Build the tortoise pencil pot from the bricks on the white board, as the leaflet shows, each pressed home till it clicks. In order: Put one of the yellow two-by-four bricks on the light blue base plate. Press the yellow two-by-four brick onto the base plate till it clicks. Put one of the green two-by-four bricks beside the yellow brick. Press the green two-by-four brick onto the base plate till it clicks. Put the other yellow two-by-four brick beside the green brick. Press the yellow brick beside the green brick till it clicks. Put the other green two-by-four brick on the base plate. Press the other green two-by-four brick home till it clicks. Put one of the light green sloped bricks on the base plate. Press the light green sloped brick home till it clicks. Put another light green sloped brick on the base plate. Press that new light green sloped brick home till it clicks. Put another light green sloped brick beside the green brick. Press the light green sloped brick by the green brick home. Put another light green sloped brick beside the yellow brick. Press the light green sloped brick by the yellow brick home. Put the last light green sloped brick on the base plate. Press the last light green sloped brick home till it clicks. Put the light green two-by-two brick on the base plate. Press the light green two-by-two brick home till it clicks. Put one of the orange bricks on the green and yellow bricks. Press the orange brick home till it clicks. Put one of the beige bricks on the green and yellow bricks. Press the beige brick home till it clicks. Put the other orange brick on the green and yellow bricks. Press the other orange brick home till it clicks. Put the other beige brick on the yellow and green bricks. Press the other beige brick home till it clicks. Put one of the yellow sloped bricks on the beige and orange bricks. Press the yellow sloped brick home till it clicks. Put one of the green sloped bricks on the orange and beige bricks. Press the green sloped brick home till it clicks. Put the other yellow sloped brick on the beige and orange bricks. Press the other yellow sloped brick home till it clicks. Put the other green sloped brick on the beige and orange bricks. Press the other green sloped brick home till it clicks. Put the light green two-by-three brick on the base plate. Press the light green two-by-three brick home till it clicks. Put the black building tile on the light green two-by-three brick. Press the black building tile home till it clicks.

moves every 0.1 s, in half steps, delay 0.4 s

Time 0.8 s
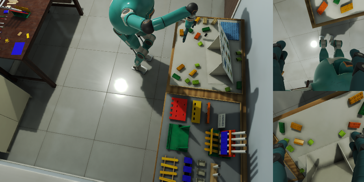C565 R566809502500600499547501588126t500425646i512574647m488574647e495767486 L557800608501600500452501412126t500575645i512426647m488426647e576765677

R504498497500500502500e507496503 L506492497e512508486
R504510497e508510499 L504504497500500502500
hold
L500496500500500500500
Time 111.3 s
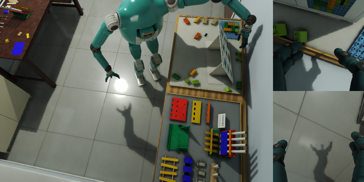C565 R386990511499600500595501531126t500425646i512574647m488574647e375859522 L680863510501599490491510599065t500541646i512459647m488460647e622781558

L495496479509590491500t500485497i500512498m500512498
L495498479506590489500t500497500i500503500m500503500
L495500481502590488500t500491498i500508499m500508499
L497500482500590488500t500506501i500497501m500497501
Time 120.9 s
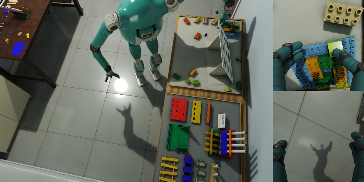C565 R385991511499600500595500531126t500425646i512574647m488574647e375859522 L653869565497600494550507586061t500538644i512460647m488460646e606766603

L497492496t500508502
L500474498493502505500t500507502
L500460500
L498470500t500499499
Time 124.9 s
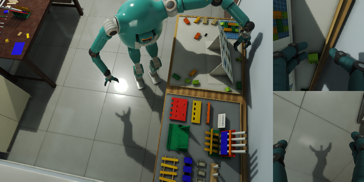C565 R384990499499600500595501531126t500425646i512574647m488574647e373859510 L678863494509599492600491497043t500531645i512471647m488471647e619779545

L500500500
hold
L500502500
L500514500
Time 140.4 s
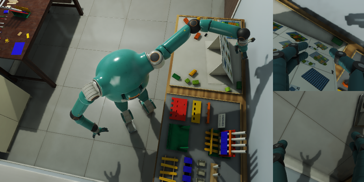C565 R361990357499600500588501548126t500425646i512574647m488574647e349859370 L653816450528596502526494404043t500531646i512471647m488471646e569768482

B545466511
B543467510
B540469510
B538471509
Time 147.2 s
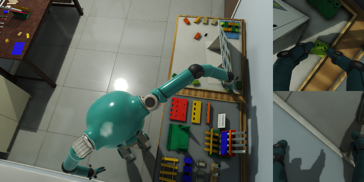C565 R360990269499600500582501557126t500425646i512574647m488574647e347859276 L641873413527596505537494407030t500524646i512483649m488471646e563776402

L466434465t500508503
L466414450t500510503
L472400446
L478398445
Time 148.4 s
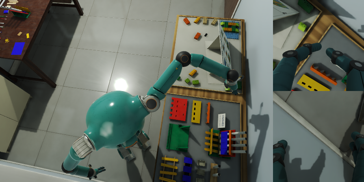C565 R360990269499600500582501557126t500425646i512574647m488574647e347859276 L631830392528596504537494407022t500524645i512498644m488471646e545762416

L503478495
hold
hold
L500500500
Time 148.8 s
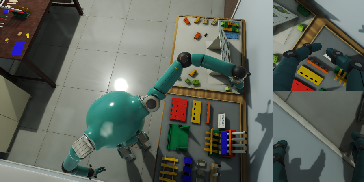C565 R360990269499600500582501557126t500425646i512574647m488574647e347859276 L632811386527596504537494407022t500524645i512498644m488471646e547761414

hold
L501500496 B499501501
L501500490 B498502502
L500500486 B498503503
L499502480500502500500 B497504504
L500502472 B496505506
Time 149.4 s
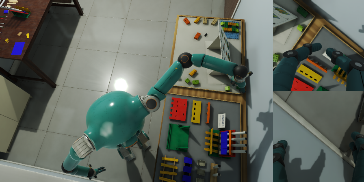C565 R360990269499600500582501557126t500425646i512574647m488574647e347859276 L632808386527596504537494407022t500524645i512498644m488471646e548761413

L501500465500504500500 B495506507
L500500462 B494507508
L499500456500504500500 B494508509
L499500452500504500500 B493509510
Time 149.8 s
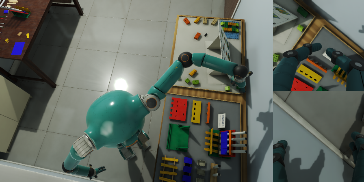C565 R361990270499600500582501557126t500425646i512574647m488574647e348859277 L632808386527596505537494407022t500524645i512498644m488471646e549761415

L498500446500504500500 B492509511
L497500442500504500500 B491510512
L499498439500506500500 B491511512
L501500437500506500500 B491512513
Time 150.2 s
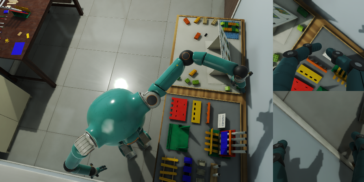C565 R364990272499600500580501559126t500425646i512574647m488574647e350859278 L632808386527596505537494407022t500524645i512498644m488471646e551762419

L500502433500506500500 B490512514
L498500432500506500500 B490512514
L496500430498506500500 B490513514
L498500430500506500500 B489513515
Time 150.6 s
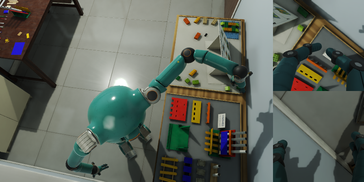C565 R368990275499600500578501562126t500425646i512574647m488574647e354859281 L632808386527596505537494407022t500524645i512498644m488471646e554764424

L500500429500506500500 B489513515
L500500429500506500500 B489513515
L497500428500506500500 B489513515
L498500430500504500500 B490513515
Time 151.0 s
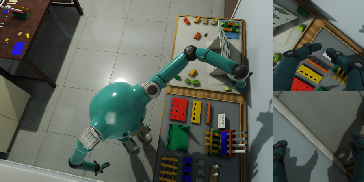C565 R373990278499600500576501565126t500425646i512574647m488574647e359859284 L632808386527596504537494407022t500524645i512498644m488471646e559767429

L498500432500504500500e524506458 B490512514
L500500433500506500500e524508458 B490512514
L499498436500506500500e522510458 B490512513
L499502441500504500500 B491511512
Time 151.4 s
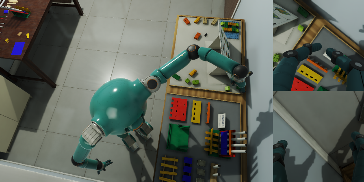C565 R378990283499600500573501569126t500425646i512574647m488574647e363859288 L632808386527596505537494407022t500524645i512498644m488471646e564771434

L500502443500504500500 B492510512
L498498448500504500500 B493509511
L499498452500504500500 B493509510
L500500458500504500500 B493508509
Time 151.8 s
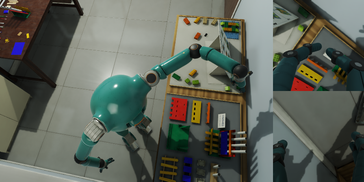C565 R382990287499600500570501572126t500425646i512574647m488574647e368859291 L632808387527596505537494407022t500524645i512498644m488471646e568773437

L501502464500504500500 B494507508
L499500468 B495506507
L500500472500502500500 B496505505
L499500480 B497504504
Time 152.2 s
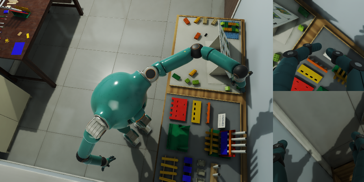C565 R385990290499600500567501574126t500425646i512574647m488574647e371859294 L632808386527596505538494408022t500524645i512498644m488471646e570775438

L500500486 B498503503
hold
hold
L500500498
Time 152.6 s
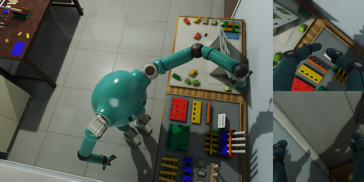C565 R387990292499600500566501575126t500425646i512574647m488574647e373859296 L632808387527596505538494408022t500524645i512498644m488471646e571775439

hold
L500500500500502500500
hold
hold
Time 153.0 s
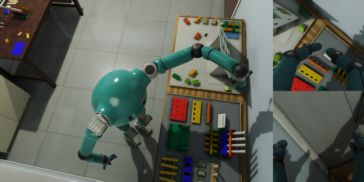C565 R388990293499600500565501576126t500425646i512574647m488574647e373859297 L632808387527596505538494408022t500524645i512498644m488471646e571776439

L501524504503516506500t500504500i500475502m500502500
L503552510506536511500t500513500i500471502m500494500
L507574517511558517500t500519500i500466502m500486500
L509580519513574520500t500516500i500475500
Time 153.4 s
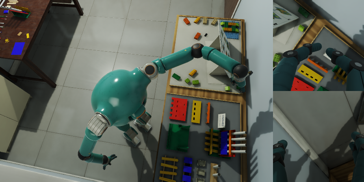C565 R388990293499600500565501576126t500425646i512574647m488574647e373859297 L632808387527596505537494407022t500524645i512498644m488471646e571776439

L511578521519582521500i500484500
L513574520523586519500
L515566520526586514500
L517564522528586510500
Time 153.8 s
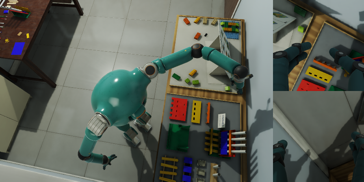C565 R388990293499600500565501576126t500425646i512574647m488574647e373859297 L633817389521598503514500401047t500534646i512473647m488467647e571778440

L518560526529584504500
L521560529530584500500
L525558533530586496500
L530558536529584494500
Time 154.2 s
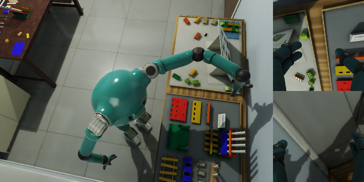C565 R388990293499600500565501576126t500425646i512574647m488574647e373859297 L635834394510599510453514413069t500544646i512458647m488457646e573784437

L536556541527578488500
L539552545522570487500
L532538540515552490500
L524524529507534493500
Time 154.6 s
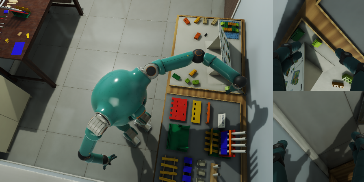C565 R388990293499600500565501576126t500425646i512574647m488574647e373859297 L640847400520595523412527462069t500544646i512457647m488457646e573788438

L514510514503516495500
hold
L500500500
hold
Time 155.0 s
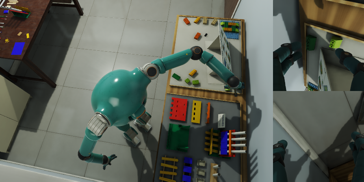C565 R388990293499600500565501576126t500425646i512574647m488574647e373859297 L648857409539589523408536514069t500544646i512457647m488457646e571790445

hold
Le501486496
Le501472492
Le501474492
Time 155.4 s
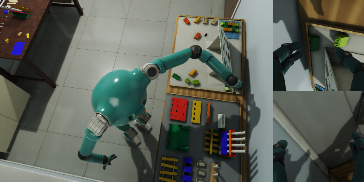C565 R388990293499600500565501576126t500425646i512574647m488574647e373859297 L650859410542588521410538521069t500544646i512457647m488457646e570790447

Le502476490
L500504500e502476488
Le501476490
Le501478490
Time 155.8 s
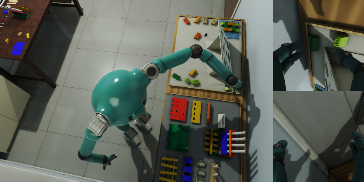C565 R388990293499600500565501576126t500425646i512574647m488574647e373859297 L650858410542588521410538521069t500544646i512457647m488457646e571787446

Le501480490
Le500476488
L500502500e502476486
Le502476486
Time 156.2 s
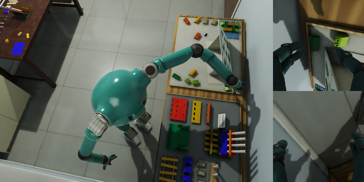C565 R388990293499600500565501576126t500425646i512574647m488574647e373859297 L650859411542588522410538521069t500544646i512457647m488457646e571782444

Le502476486
L500500498e501474482
Re504500501 Le501476480
Re498500500 Le499478478
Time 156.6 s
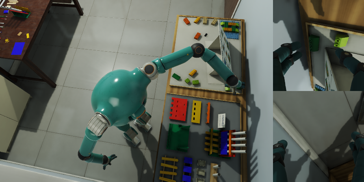C565 R388990293499600500565501576126t500425646i512574647m488574647e373859297 L650859411542588522410538521069t500544646i512457647m488457646e571777441

Le498478476
L500498500498500500500
hold
hold
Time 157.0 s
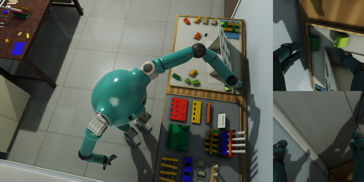C565 R388990293499600500565501576126t500425646i512574647m488574647e374859297 L650859410542588522410538521069t500544646i512457647m488457646e571772437

hold
hold
L509516505
L517532508
